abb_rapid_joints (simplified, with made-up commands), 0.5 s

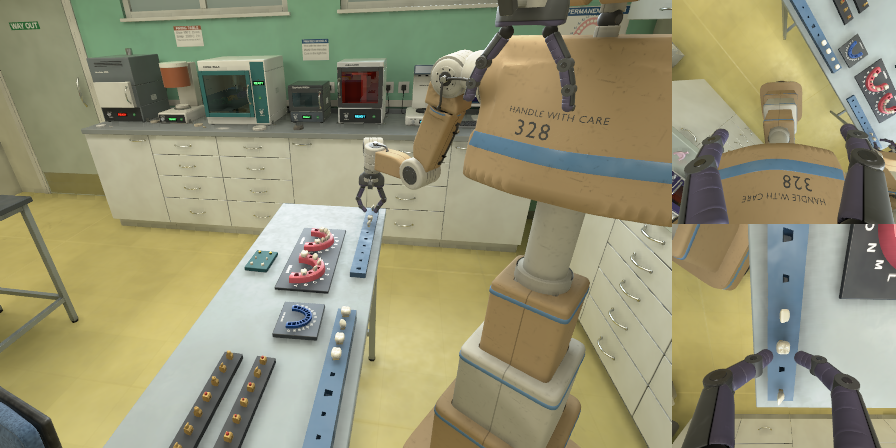R joints -6 15 100 82 37 -98 -80, -90 -633 69, 2 -2 -100, 56 -83 3, 24, tips 0 -21 146, 0 20 146. L joints 164 -18 -126 75 -21 81 -54, 281 -43 575, 0 0 -100, 0 -100 0, 126, tips 0 75 146, 0 -74 147. Torso joints 697. Base. Camera 899 184 679, -62 -63 -46, -70 71 -3
T_ROB_R: MoveAbsJ [-5.9,14.5,99.8,82.3,36.9,-98.4,-79.9], v10, fine, tool0;
T_ROB_R: g_MoveTo 24.1;
T_ROB_R: Set_thumb [0.0,-20.9,146.2];
T_ROB_R: Set_index [0.0,19.8,146.3];
T_ROB_L: MoveAbsJ [163.5,-18.1,-125.5,74.6,-20.8,80.8,-54.1], v10, fine, tool0;
T_ROB_L: g_MoveTo 126.1;
T_ROB_L: Set_thumb [0.0,74.6,146.0];
T_ROB_L: Set_index [0.0,-74.0,146.6];
Set_torso [697.1];
Set_base [0.0,0.0,0.0];

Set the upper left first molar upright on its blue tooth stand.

T_ROB_R: MoveAbsJ [-5.1,14.5,100.6,80.6,36.7,-95.8,-79.9], v20, fine, tool0;
T_ROB_R: g_MoveTo 24.4;
T_ROB_R: Set_thumb [0.0,-21.1,146.3];
T_ROB_R: Set_index [0.0,20.2,146.4];
